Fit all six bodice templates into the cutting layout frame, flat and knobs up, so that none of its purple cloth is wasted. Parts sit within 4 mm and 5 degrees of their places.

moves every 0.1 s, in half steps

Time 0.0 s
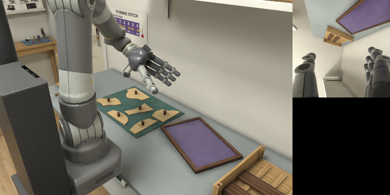C528 R511603471570556456545514588152t500408676i530590678m500590678r470590678e449517416

Rt500501500i500498500m500498500r500498500
Rt500492495i500499499m500499499r500499499
Rt500507503i500485505m500485505r500485505
Rt500523509i500485505m500485505r500485505
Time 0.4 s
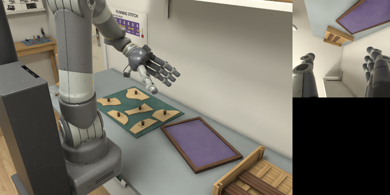C528 R511603471570556456545514588150t500408676i530582681m500582681r470582681e449517416

Rt500523509i500484504m500484504r500484504
Rt500519506i500484503m500484503r500484503
Rt500511503i500484503m500484503r500484503
Rt500508502i500484502m500484502r500484502
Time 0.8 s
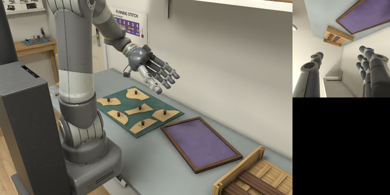C528 R511603471570556456545514588109t500430684i530562685m500562685r470562685e449517416

Rt500507501i500488501m500484501r500484501
Ri500492500m500484500r500484500
Rt500505500i500494500m500487500r500484500
Rt500506500i500495499m500490499r500484499
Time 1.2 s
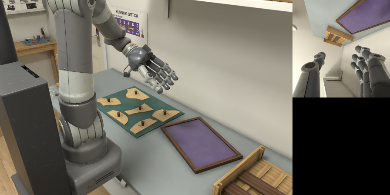C528 R511603471570556456545514588084t500437685i530551685m500544685r470542685e449517416

Rt500507500i500495499m500493499r500484499
Rt500508500i500496499m500495499r500485498
R490500499503506503500t500508499i500496498m500495498r500485497
R472498497506514508500t500508498i500496498m500496498r500485496
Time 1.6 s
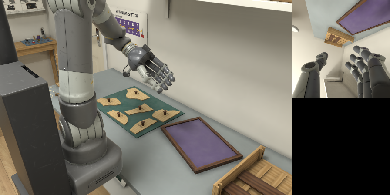C528 R509603471567558454548513587067t500446684i530545683m500536683r470523683e449517416

R453498496510524513500t500508498i500496498m500496498r500485496
R436500493514534517500t500509498i500495498m500496498r500486495
R424504495519542521500t500510498i500494498m500496498r500486495
R412508498523548522500t500510497i500494498m500496498r500486494
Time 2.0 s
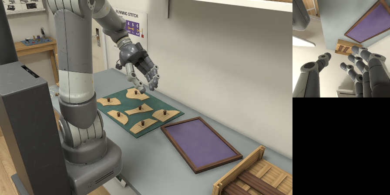C528 R494604470545572447568511573051t500457682i530538681m500531681r470506677e449517416

R410516506527552521500t500510497i500495498m500496498r500487494
R411524513528552520500t500509496i500495498m500496498r500487493
R425536530530552515500t500509496r500487492
R445550547533552513500t500507497i500498499r500488492
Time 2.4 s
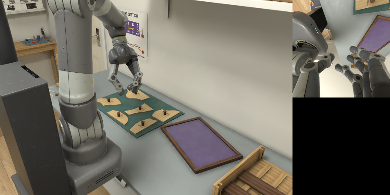C528 R475611474516587453590508544036t500468678i530533679m500527679r470489668e450517415

R471562558534554511500r500491493
R498566565537552508500r500494495
R519568566538552504500r500496495
R530568563538552501500r500497496
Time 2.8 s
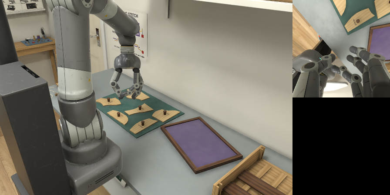C528 R475626489497597474600505507033t500470677i530533678m500527679r470481661e446517423

R539568561537552497500r500498496
R543570556538552493500r500498496
R544574552537552488500r500498496
R541574549535552484500r500498496e486504528
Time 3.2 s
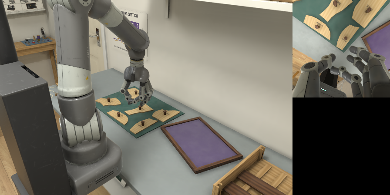C528 R484642502497600500595502469033t500471677i530533678m500527679r470479656e444518431

R534576542534548483500r500498496
R527574532530544481500r500498496
R523564520524538484500r500499496
R513554513518530487500r500499496
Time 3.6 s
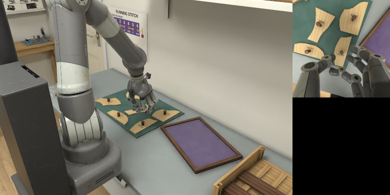C528 R489657509511598517581501442033t500471677i530533678m500527679r470477650e439520440

R507544507511520489500r500499496
R504534501507510493500r500499496
R503522500r500499496
Rr500499496
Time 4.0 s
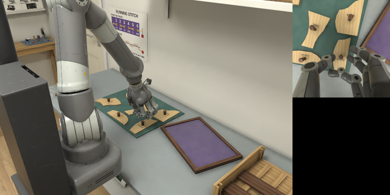C528 R490664510516597520577500436033t500471677i530533678m500527679r470475645e437522447

Rr500499496
R499500499r500499496
Rr500499496
R499506496r500499496
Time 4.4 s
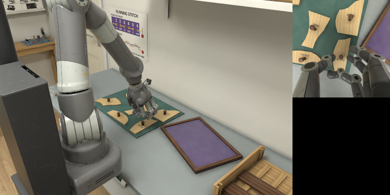C528 R490664510517597520577500436033t500471677i530533678m500527679r470474640e437522447

R494516489r500499496
R494522489r500500496
R497524494r500500496
R500524500r500500496
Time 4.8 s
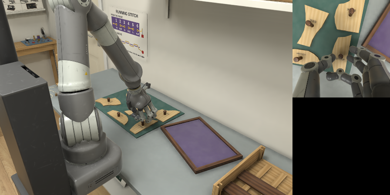C528 R489669508517597520577500436033t500471677i530533678m500527679r470473635e438523449

R500522500r500500496
R500518500r500500496
R499514499r500500496
R500508500r500500496
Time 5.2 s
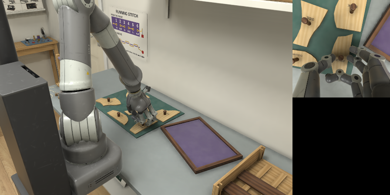C528 R489673508517597520577500436033t500471676i530533678m500527679r470473630e440524453

Rr500500496
Rr500500496
Rr500501496
Rt500503500r500501496
Rt500509500m500487497r500501496
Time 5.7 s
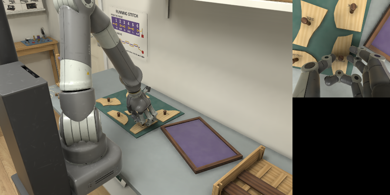C528 R489673508517597520577500436031t500472676i530533678m500526678r470474623e440524453

Rm500486496r500501496
Rt500506499m500486495r500500496
Rm500487494r500500498
Rt500503499m500487494
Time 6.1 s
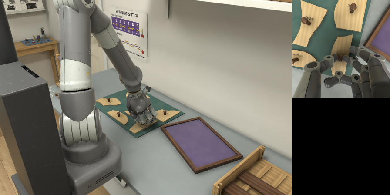C528 R489673508517597520577500436013t500477676i530533678m500513674r470475619e440524453

Rt500505498m500487494
Rt500507498m500487494
Rt500510497
Rt500512496
Rt500514496
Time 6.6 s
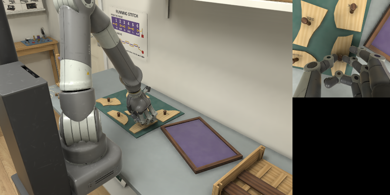C528 R489673508516597520577500436012t500477676i530533678m500513674r470475619e440524453

hold
hold
hold
R500490500
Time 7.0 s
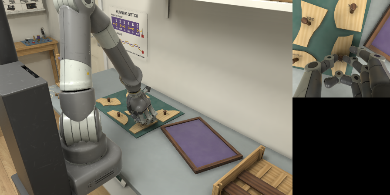C528 R489672508516597520577500436012t500479676i530533678m500514674r470475619e440524453

R499478499
R499466499
R501462499
R501474501
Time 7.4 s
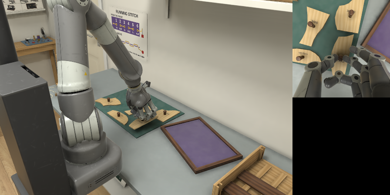C528 R489665508516596520577500436012t500479677i530533678m500514674r470475619e438522447

hold
hold
hold
R507484493
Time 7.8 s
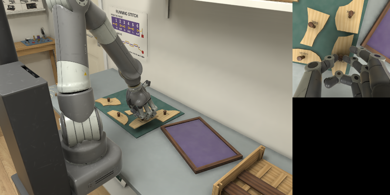C528 R489665508517597520577500436012t500479677i530533678m500514674r470475619e437522446

R517472489500502500500
R537472474500504500500
R556478460500508500500
R575486447501510501500
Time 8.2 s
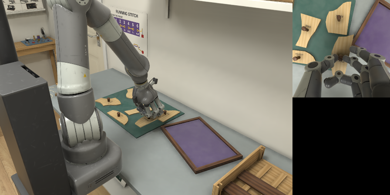C528 R499659501517596520574501433012t500479677i530533678m500514674r470475619e441520439

R584494437501510501500
R590498432499512501500
R587500432499512501500
R586500430500512500500
